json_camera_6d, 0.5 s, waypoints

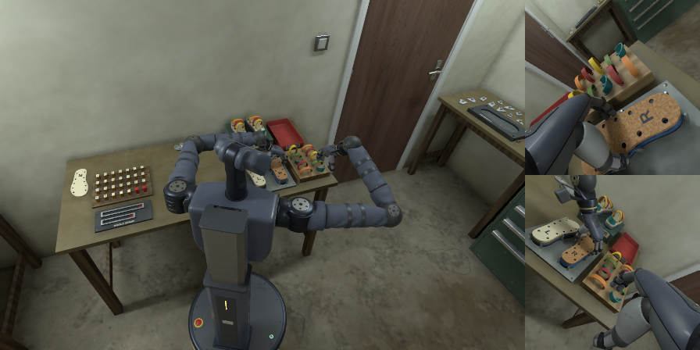R 296 -47 1454, -3 71 70, -44 -64 63, 82, tips 15 -2 124, 24 95 125, 6 95 125, -10 41 66, -21 39 59. L 75 -55 1664, -3 71 71, -92 25 -29, 65, tips 15 -5 125, 24 -84 125, 6 -87 125, -10 -43 56, -22 -42 51. Base. Camera 1143, 4 -71 -70
{"right": {"position": [0.296, -0.047, 1.454], "rotation": [-0.900, 0.284, -0.332, -0.435, -0.644, 0.629], "gripper": 0.082, "thumb": [0.015, -0.002, 0.124], "index": [0.024, 0.095, 0.125], "middle": [0.006, 0.095, 0.125], "ring": [-0.010, 0.041, 0.066], "little": [-0.021, 0.039, 0.059]}, "left": {"position": [0.075, -0.055, 1.664], "rotation": [0.387, 0.660, -0.644, -0.921, 0.253, -0.295], "gripper": 0.065, "thumb": [0.015, -0.005, 0.125], "index": [0.024, -0.084, 0.125], "middle": [0.006, -0.087, 0.125], "ring": [-0.010, -0.043, 0.056], "little": [-0.022, -0.042, 0.051]}, "base": [0.000, 0.000, 0.000]}

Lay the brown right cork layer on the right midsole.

{"right": {"position": [0.296, -0.047, 1.454], "rotation": [-0.895, 0.291, -0.339, -0.445, -0.640, 0.626], "gripper": 0.082, "thumb": [0.015, -0.002, 0.124], "index": [0.023, 0.095, 0.125], "middle": [0.006, 0.096, 0.125], "ring": [-0.010, 0.040, 0.066], "little": [-0.021, 0.039, 0.059]}, "left": {"position": [0.075, -0.048, 1.672], "rotation": [0.388, 0.660, -0.644, -0.921, 0.254, -0.295], "gripper": 0.062, "thumb": [0.016, -0.005, 0.125], "index": [0.024, -0.084, 0.126], "middle": [0.006, -0.086, 0.125], "ring": [-0.010, -0.041, 0.057], "little": [-0.021, -0.041, 0.052]}, "base": [0.000, 0.000, 0.000]}
